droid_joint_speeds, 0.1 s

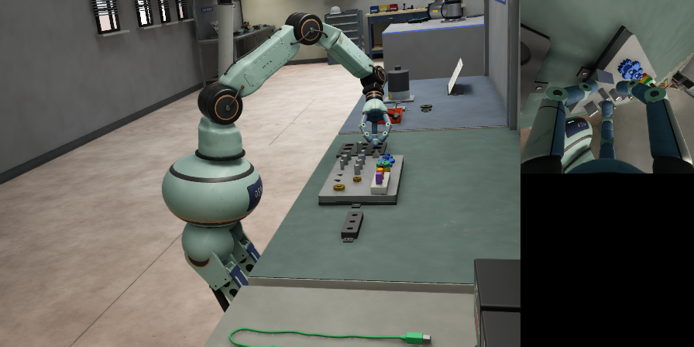R joints -40 46 81 -38 79 141, 445 213 60, 4 -67 -74, 13 -73 67, 32, tips 0 -24 147, 20 12 146, -20 12 146. Torso joints 282. Base. Camera 627 -1763 572, -28 92 -29, 96 26 -11

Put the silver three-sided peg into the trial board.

[0.03, 0.20, -0.21, 0.04, 0.16, 0.28, 0.78, 0.000, 0.000, 0.000, 0.000, 0.000, 0.000, 0.000, 0.000, 0.000, 0.000, 0.000, 0.000, 0.00]
